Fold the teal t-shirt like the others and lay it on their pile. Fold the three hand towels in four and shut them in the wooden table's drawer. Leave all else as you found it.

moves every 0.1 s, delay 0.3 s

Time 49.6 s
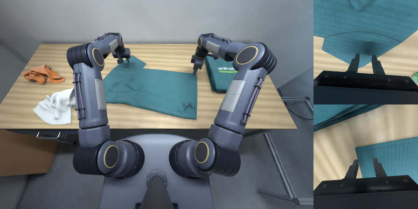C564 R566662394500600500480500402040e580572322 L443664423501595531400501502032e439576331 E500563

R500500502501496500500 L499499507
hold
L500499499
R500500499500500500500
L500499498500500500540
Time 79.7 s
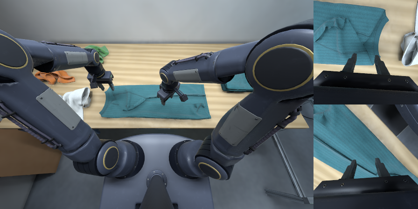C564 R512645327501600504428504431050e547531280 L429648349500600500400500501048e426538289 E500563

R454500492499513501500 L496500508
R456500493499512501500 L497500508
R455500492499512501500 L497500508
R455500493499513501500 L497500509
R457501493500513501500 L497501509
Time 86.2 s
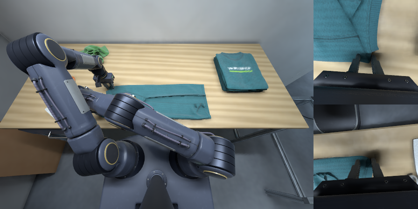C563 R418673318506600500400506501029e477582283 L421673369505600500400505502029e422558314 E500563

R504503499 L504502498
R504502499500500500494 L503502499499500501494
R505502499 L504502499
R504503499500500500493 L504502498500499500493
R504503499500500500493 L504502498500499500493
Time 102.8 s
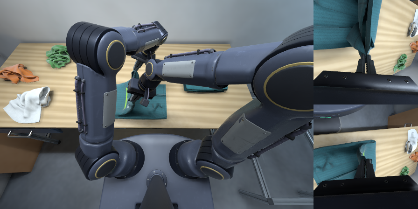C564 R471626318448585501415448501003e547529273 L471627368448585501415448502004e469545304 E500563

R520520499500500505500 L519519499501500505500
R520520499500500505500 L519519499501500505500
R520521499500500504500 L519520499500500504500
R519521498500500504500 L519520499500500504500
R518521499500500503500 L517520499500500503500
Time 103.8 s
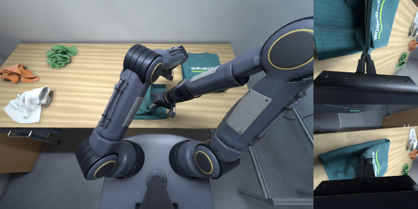C564 R493650318435576501424435501003e564537292 L492650368435576501424435501004e491565311 E500563

R517522499500499502500 L519520499501500502500
R518521499500499502500 L519520499501500502500
R517520499500500502500 L518519499500500502500
R513516499 L514515499
R508511499500500501500 L510510499500500501500
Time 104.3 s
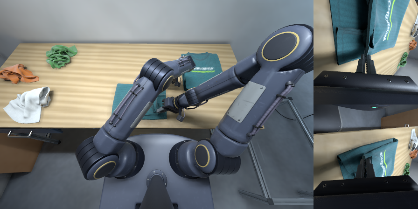C564 R503662317431572501428431501003e574548303 L502662368431572501428431501004e500579314 E500563

R503506498 L504505499
hold
hold
hold
hold
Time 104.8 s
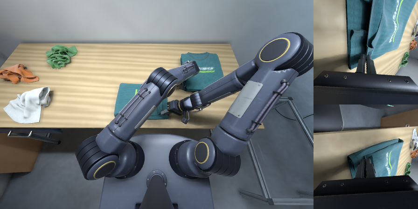C564 R508668317429570501430429501003e581556308 L508668368429571501429429501004e505590314 E500563

hold
R502499498 L502498499
R504498497 L504498498500501500500
R505498496 L505498497
R505499496501500499500 L505498498
hold
L500499499
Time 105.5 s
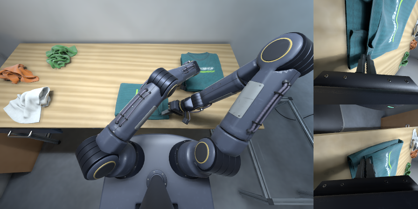C564 R509668317429570501430429501003e582555308 L509668367429571501429429502004e505590314 E500563

hold
hold
R499499499500500500519 L499499499501500500518
hold
hold
hold
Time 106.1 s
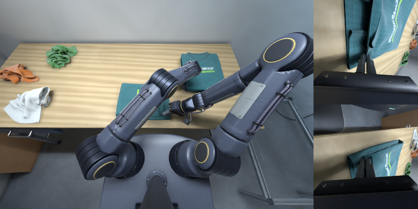C564 R510668316430571501429430501003e583555307 L510668367429571501429429501004e506591314 E500563

hold
hold
hold
hold
hold
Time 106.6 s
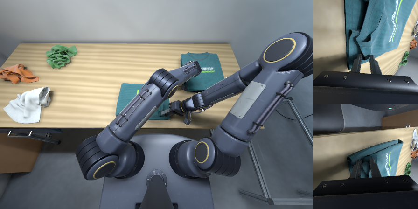C564 R510668316430571501429429501022e582554306 L510667367429571502429429501022e506590313 E500563

hold
R504495499500500498500 L503494499500500498500
R509489499500500496534 L508489499500500496534
R510484499500500493500 L510484498500500493500
R510484499499500491500 L510483499499500490500
R507486499499500488500 L508485500500500487500
R504490499500500486500 L505489500500499486500
R501492499500500485500 L502492500500499485500
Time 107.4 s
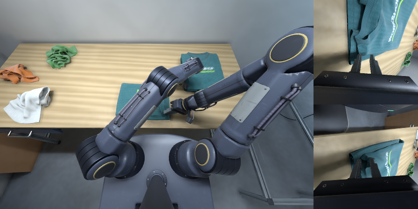C564 R514663316435576501424435501024e578547300 L514663367435576501424435501022e505587313 E500563

R499494500500500486500 L499494500500500486500
R497495500500500486500 L498494500500500485500
R497495499500500485500 L499494500500500485500
R498495499500500485500 L499494501500500486500
R498494500500500486500 L499494500500500486500
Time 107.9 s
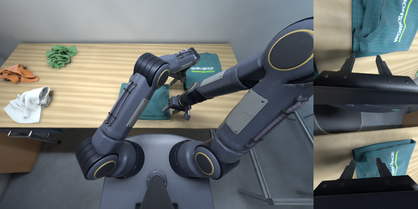C564 R516658316456590501410456501056e563536288 L516658367456590501410456501056e496573314 E500563

R498494500500501486500 L499494501500500485500
R498494500500501486500 L499493500500500486500
R498495499500500489500 L499494500500500489500
R498496499500500492500 L499496500500500492500
R500498499500500496500 L500498500500500496500
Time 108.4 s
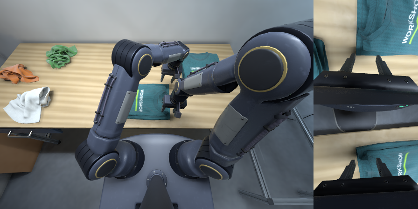C564 R516656316479598500402479502056e543531279 L516656368479598500402479501056e483562315 E500563

hold
hold
hold
R499504499 L499503498
R498509499 L499509498
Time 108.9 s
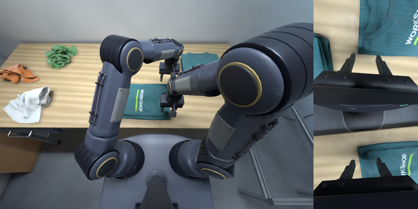C564 R515654316491600500400491502056e535531274 L516654369492600500400492501056e477559315 E500563

R498515500 L498516497500500501500
R498520500 L498521497
R499523499 L499524496
R498521499500499501500 L498522496500500501500
R498517499 L498518497
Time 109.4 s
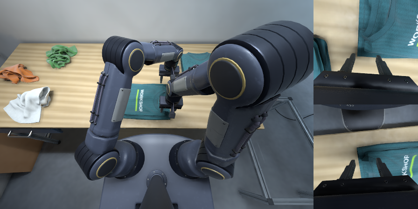C564 R515658317491600500400491502056e533532278 L516658368491600500400491501056e477560316 E500563

R499511500 L499512498
R499505499 L499506498
R499501499 L500501499501500500500
L500499499
hold
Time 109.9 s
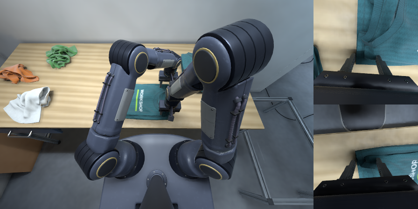C564 R514668317490600500400490501056e530537289 L515669367490599500401490502056e480565318 E500563

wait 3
R501499500 L501499499
hold
L500499499
hold
hold
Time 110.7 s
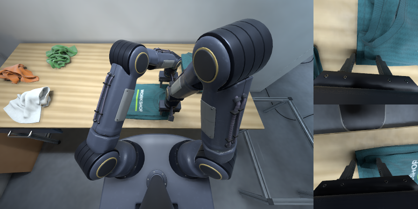C564 R514669317490599500401490501056e530538289 L515669367490599500401490501056e480565318 E500563

R499500499 L500500499
R499501499 L500501499
R500502499 L500503499
R500502499 L499503499
R500502499 L499503499
R500502499 L500502499
R500502499 L500502500
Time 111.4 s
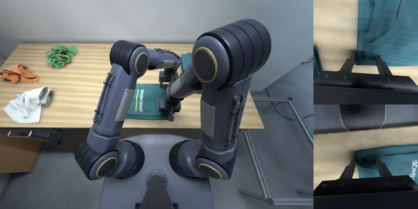C564 R514669317490599500401490501056e530538290 L515670367490599500401490501056e480565318 E500563

L500502500
R499501499 L500503499
R499502499 L500503499
R500502499 L499503499
R500502500 L499503499
